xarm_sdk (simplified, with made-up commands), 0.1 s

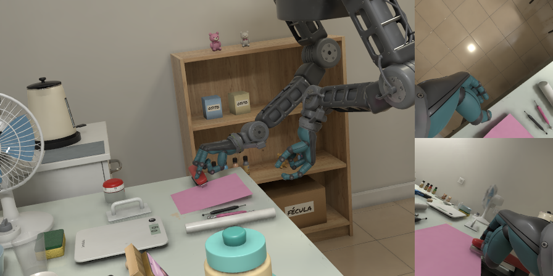R 360 -64 65, 58 23 -78, 79 7 60, 0, tips 21 45 80, 17 61 128, 6 44 74, -10 40 66. L 143 48 83, 89 -4 -46, 46 -2 89, 25, tips 15 -27 124, 24 -67 125, 7 -67 125, -10 -40 66. Base. Camera 567 1356 583, -16 -95 -27, -97 20 -11
right.set_servo_cartesian([359.8, -64.1, 64.9, 142.5, -8.1, 101.4])
right.set_gripper_position(0)
right.move_thumb(20.9, 44.5, 80.0)
right.move_index(16.8, 61.4, 128.0)
right.move_middle(6.3, 43.6, 74.4)
right.move_ring(-10.1, 40.1, 66.4)
left.set_servo_cartesian([143.4, 47.6, 82.5, 117.4, 0.0, 87.6])
left.set_gripper_position(220)
left.move_thumb(14.9, -27.1, 124.1)
left.move_index(23.6, -67.0, 125.5)
left.move_middle(6.5, -66.8, 125.0)
left.move_ring(-9.9, -40.1, 66.0)
base.move(0.0, 0.0, 0.0)

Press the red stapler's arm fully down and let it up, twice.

right.set_servo_cartesian([351.5, -65.9, 48.1, 144.9, -7.9, 101.3])
right.move_thumb(20.9, 44.6, 79.8)
right.move_index(19.8, 34.4, 119.0)
right.move_middle(6.3, 43.8, 74.3)
right.move_ring(-9.8, 40.1, 67.1)
left.set_servo_cartesian([141.3, 47.4, 82.7, 117.5, 0.0, 87.6])
left.set_gripper_position(222)
left.move_thumb(15.0, -26.9, 124.1)
left.move_index(23.5, -67.0, 125.4)
left.move_middle(6.5, -66.9, 125.0)
left.move_ring(-9.9, -40.4, 65.7)
base.move(0.0, -0.2, 0.0)
